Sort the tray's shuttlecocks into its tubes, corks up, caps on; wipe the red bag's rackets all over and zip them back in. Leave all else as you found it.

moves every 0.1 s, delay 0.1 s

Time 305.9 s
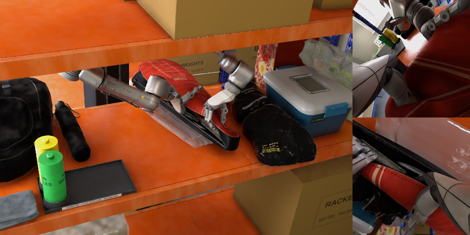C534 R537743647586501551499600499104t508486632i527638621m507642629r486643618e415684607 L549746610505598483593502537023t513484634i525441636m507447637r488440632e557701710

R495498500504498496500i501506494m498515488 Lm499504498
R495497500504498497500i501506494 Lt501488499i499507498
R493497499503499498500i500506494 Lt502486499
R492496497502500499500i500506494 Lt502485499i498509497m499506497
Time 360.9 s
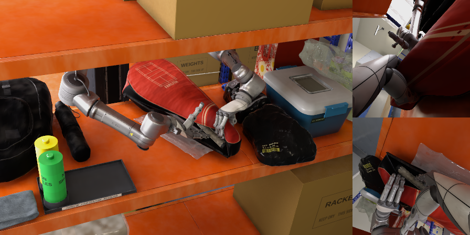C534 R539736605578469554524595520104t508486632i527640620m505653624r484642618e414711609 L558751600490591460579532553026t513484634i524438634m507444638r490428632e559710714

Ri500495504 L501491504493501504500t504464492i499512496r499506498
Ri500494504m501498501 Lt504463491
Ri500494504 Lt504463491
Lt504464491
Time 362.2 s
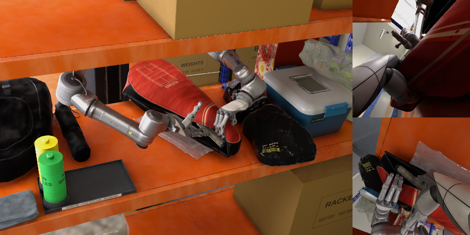C534 R538736606579470554524595518104t508486632i530635624m509653624r485641619e412711609 L558751600486589457577537552026t513484634i524438634m508446638r489428632e560713716

R493506509m496499501 Lt504467493
R492506509 Lt504467493
R493506508 Lt504467493
R496506506503498499500m495499501r500502498 Lt504467493
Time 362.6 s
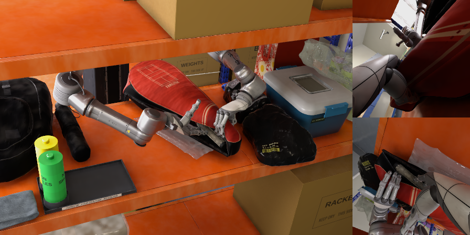C534 R536736609579470554525595517104t508486632i529634624m514654623r485639620e409711609 L557751600486589456577537551026t513484634i524438634m508446638r489429632e560713716

Rr500504497 Lt503467493
Rr500505496 Lt503467493
Rr499506495 Lt503467493
Rr499506495 Lt503467493
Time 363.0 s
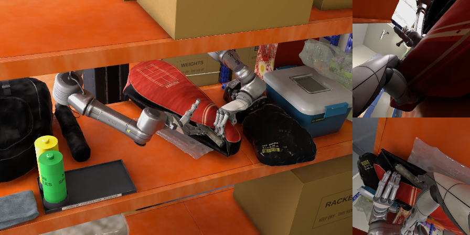C534 R536735609579470554525595517104t508486632i529635624m515654622r484641619e409710609 L558750600486589456577538551026t513484634i524438634m508445638r489429632e560713716

Rm496499501r500505495 Lt503468493
Lt503467493
Rr502503497 Lt503467493
Lt504467493
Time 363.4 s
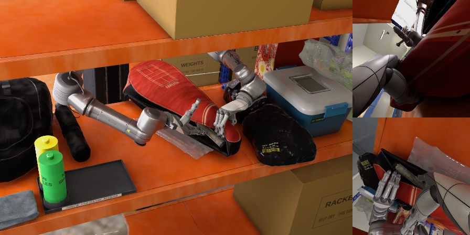C534 R536735609579470554524595517104t508486632i530636623m515655621r484641619e409710609 L558751600486589456577538551026t513484634i524438634m508445638r489429632e560713716

Rr503504497 Lt504467493
Rm496498502r502504498 Lt504467493
Rr501503498 Lt503467493
Rr499501500 Lt503467493
Rm496499501r498497502 Lt503467493
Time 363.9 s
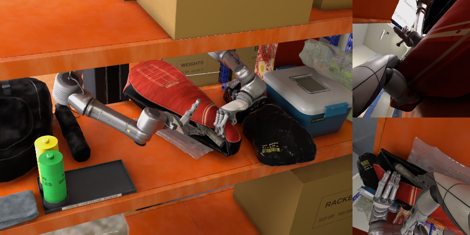C534 R536736609579470554524595517104t508486632i530635623m516655622r486644617e409710609 L558751600486589456577538551026t513484634i524438634m508445638r489429632e560713716

Rr497496502 Lt503467493
Rm497500501 Lt503467493
Rr500499500 Lt503467493
Rr502503498 Lt503467493
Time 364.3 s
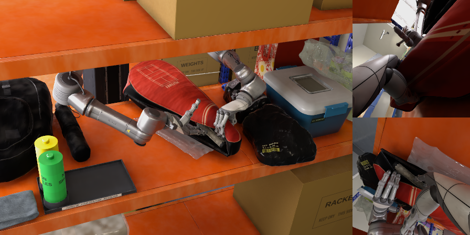C534 R536736609579470554524595517104t508486632i530635623m516654622r483639620e409710609 L558750600486589456577538551026t513484634i524438634m508445638r489429632e560713716

Rm497500500r503507495 Lt503467493
Rr504510493 Lt503467493
Rm497500500r504512491 Lt503467493
Rr503512490 Lt503467493
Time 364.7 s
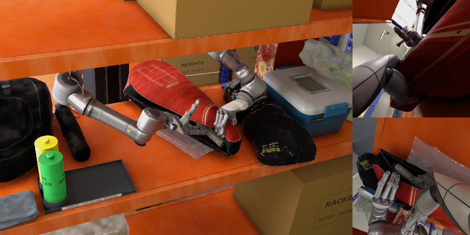C534 R536736609579470554524595518104t508486632i530634624m517653622r485640620e409710609 L558750600486589456577538551026t513484634i524438634m508445638r489429632e560713716

Rr501509491 Lt503467493
Rr498506493 Lt503467493
Rr496506493 Lt503467493
Rr494505494 Lt503467493
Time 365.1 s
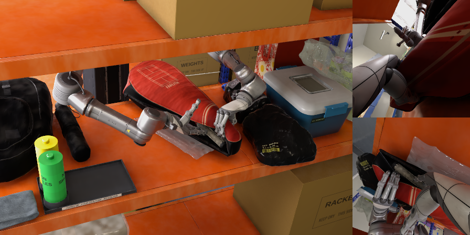C534 R536736609579470553524595518104t508486632i529635624m517654622r486641619e409710609 L558750600486589456577538551026t513484634i524438634m508445638r489429632e560713716

R499503501499498500500r493505493 Lt503467493
R500499499497498503500r494507492 Lt503467493
R501497497496498504500r499512490 L500495502t503467493
R502496496495498504500m498500501r506515489 L500499502t503468493r500504499
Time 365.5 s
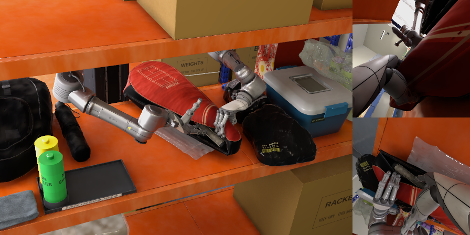C534 R537735609580475554519597515104t508486632i528635624m517655621r479636621e409707609 L557750600486588455578538550026t513484634i524438634m508445638r489429631e560713716

R502493494494498504500i500498501r512512491 L499503502t503468493
R503491493494498504500i500499500m498498502r513507495 L498504502t503468493
R503489492494498504500m499497503r513499502 L498506503t503468493
R504486492494499504500m499496504r501494506 L498507503t503468493r500503499
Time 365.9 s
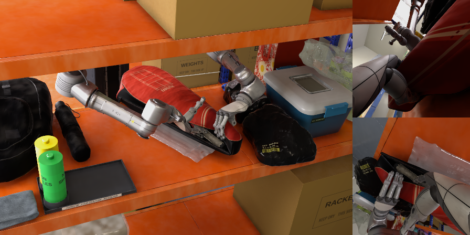C534 R539733606581486557511599509104t508486632i527630627m513661616r491649612e413700607 L557751599485588454577539550025t513482634i524438634m508444638r489432631e559713715

R505486493495500504500m500498502r494492506 L499506504t503469493
R505487494495500505500r491496503e515482499 Lt503470493
R504491497i500504498m499501499r494498501e512487500 Lt503472494
Lt503473494i500508498m498513493
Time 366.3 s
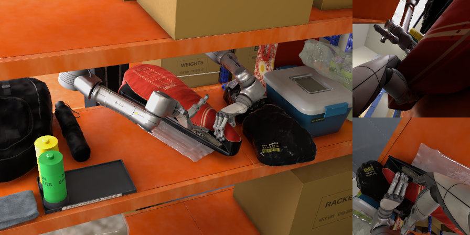C534 R540728603582496558503600502104t508486632i527630627m512658619r486642618e417693607 L557753599485588454577540550023t513480634i524439634m508443639r489433631e558714715

Lt503474494i500507498
Lt503474495
Ri500507495m493500500r498507495 Lt502476495i499506498m497512493r500501500
Ri500507494m494490508r497512490 Lt502476495
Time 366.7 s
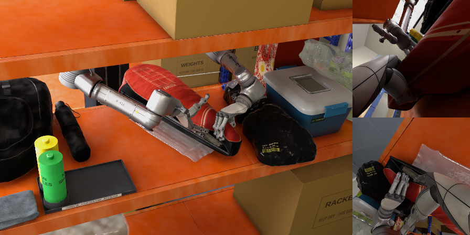C534 R541728603581496558503600502104t508486632i527633625m512658619r485641619e417691607 L557753599485588454577540550024t513481634i525439634m509442639r489433631e558713715

Ri500507494m497483513r497511490 Lt502477495
Ri501508493m500482512 Lt502476495
Ri501512489m501485508 Lt503474495i499508497m498514493
Ri501511490m500490505 Lt503471494i499509497
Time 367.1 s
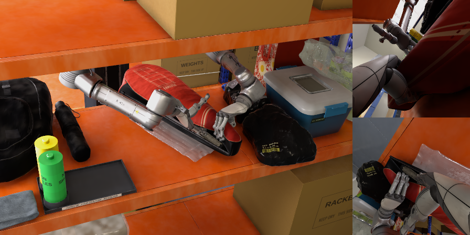C534 R541728603581496558503600502104t508486632i528644616m507642631r482653608e417691607 L557753599485588454577540550025t513481634i524438634m507442639r489432631e558713715

Rm500490504 Lt503470493i499510497m498515493r500502499
Rm499490504 Lt503469493
Ri501505493 Lt503470493m500515492
Rm499492502 Lt503472493i499507497
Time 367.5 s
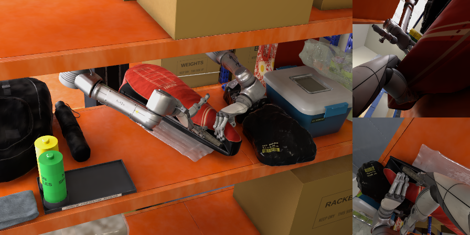C534 R541728603581497558503600501104t508486632i528652609m507633634r481654608e417691607 L557753599485588454577540550022t514480634i524441634m505442639r489433630e558713715

Ri501505493m499493501 Lt502474494i499506498m500514493
Ri502505493m500493501 Lt502477495i499504498m497513493r499501500
Rm500493501 Lt502478496i500503499r499500500
Ri502505493m500493500 Lt502479496m498512494
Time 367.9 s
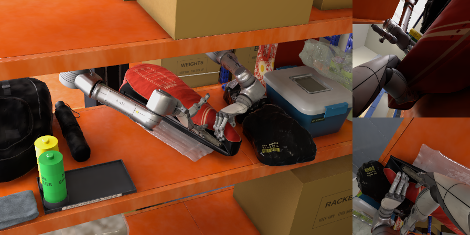C534 R541728603581496558503600502104t508486632i529654607m507624636r481654608e417691607 L557753599485588454577539550023t514480634i524440633m507442639r489433631e558714715

Rm500494500 Lt502479496
R499499500i501505493m500494499 Lt502478496
R492494497m500494499 Lt502476495m499513493
R485488492500500499500i500505493m500494499 Lt503474495i499507498m499514493
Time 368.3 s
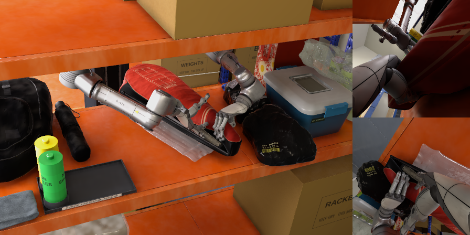C534 R540727603581496558504600502104t508486632i529654606m507615636r481654608e417691607 L557753599485588454577539550025t513481634i525439634m507441639r488431631e558713715

R478483487501500498500i499505493 Lt503473494i499508497
R475481486i499505493 Lt503471493i499509497m497516492
R475480486502500498500i500503496 Lt503472493
R476480486502500498500i501501499 Lt503471493r500502499
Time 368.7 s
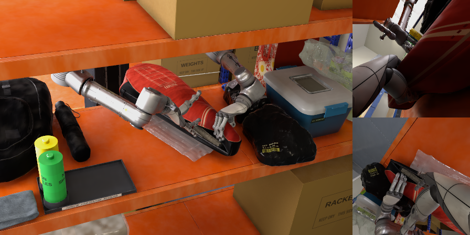C534 R531720597581493558506600503104t508486632i528656604m507610635r481654608e410689607 L557753599485588454577539550023t514480634i524440634m507441639r488431631e558714715

R479483488502500498500i501499501 Lt503471493i498508497
R484486492i500498502 Lt503471493
R491492496i500497503 Lt503472493i499508497
R497497500i500497503 Lt503472493
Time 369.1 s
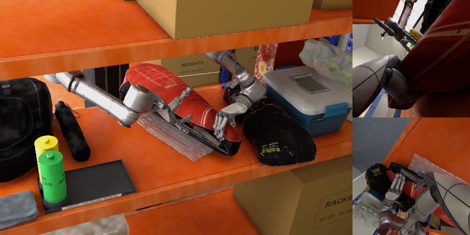C534 R523714593581490557508600506104t508486632i529655605m507610635r481654608e403687607 L557753599485588454577540550022t514479634i523440633m505441639r488432630e558714715

Ri500498502 Lt503473493
Lt503473493r500501500
Lt502474494i499507498
Ri499496505 Lt502474494
Rt500501500i498486513m500501500r501495505 Lt502474494
Rt500503501i497476520m500502500r504483514 Lt502474493r500502500
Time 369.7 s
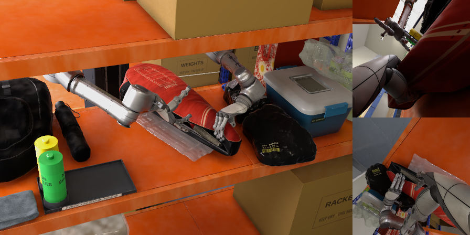C534 R522714592581490557508599506104t508486632i528650610m507610635r481654608e403687607 L557753599485588454577540550022t514478634i524440634m505441639r488432631e558714715

Rt500504501i497467521r506472519 Lt502474493
Rm500502500r506467517 Lt502474494
Ri499484508 Lt502474494r500502499
Rr501488504 Lt502474494
